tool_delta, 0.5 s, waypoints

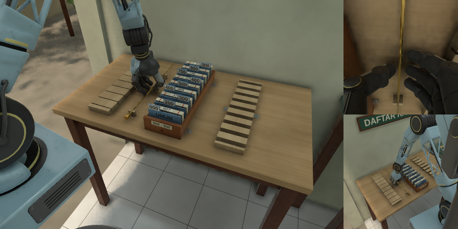R -103 581 880, 10 97 22, -91 0 41, 15, tips 0 -21 175, 30 18 178, 0 18 178, -30 18 178. Base. Camera 613, -1 64 77, 100 2 0

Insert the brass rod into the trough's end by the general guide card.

R500500498500500500492t500504500i500495500m500496500r500495500 B500500500
